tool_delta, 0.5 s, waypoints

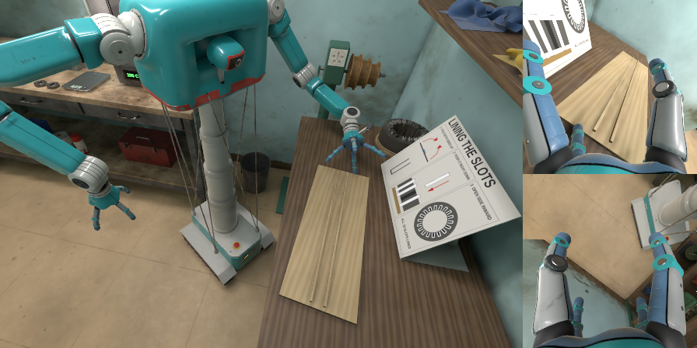R -467 687 509, -16 97 19, 93 21 -31, 126, tips 0 -73 123, 72 0 123, 0 72 123, -72 0 123. L 365 620 694, -8 26 -96, -33 -92 -22, 126, tips 0 72 123, 98 0 107, 0 -75 123, -98 0 106. Base. Camera 1605, 2 71 71, 100 -3 0

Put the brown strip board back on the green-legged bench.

R500500500t500500500i500500500m500500500r500500500 L505501514499500500500t500501500i500500500m500501501r500500501 B500500500
